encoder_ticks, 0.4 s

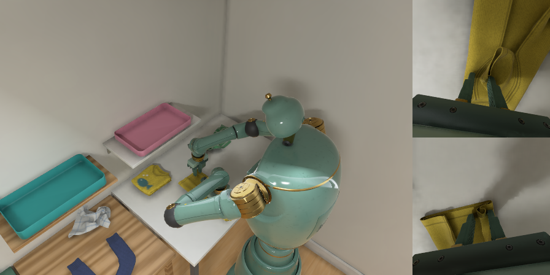R joints 72 3 -88 60 92 -91 91, 528 -8 801, 5 -1 -100, -8 -100 0, 26. L joints 61 31 -94 122 86 -107 122, 303 88 810, 0 0 -100, -8 -100 0, 26. Torso joints 335. Base. Camera -257 844 2106, 48 -56 -67, -75 -66 1
2865,2085,1044,2728,3094,1008,3083,26,2741,2399,984,3431,3024,836,3435,26,335,0,0,2048

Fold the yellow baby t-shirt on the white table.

2864,2038,1047,2673,3094,1010,3074,44,2738,2437,988,3447,3016,849,3409,44,335,0,0,2048
